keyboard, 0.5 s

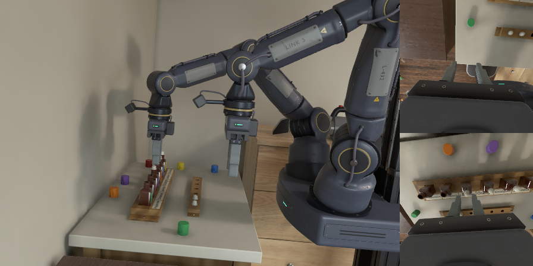R -105 269 1048, 0 100 0, 3 0 100, 26. L 91 210 796, 0 100 0, 3 0 100, 46. Base. Camera 383, 1 17 99, 100 -8 0

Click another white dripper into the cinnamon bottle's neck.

R> d93 f5 s29
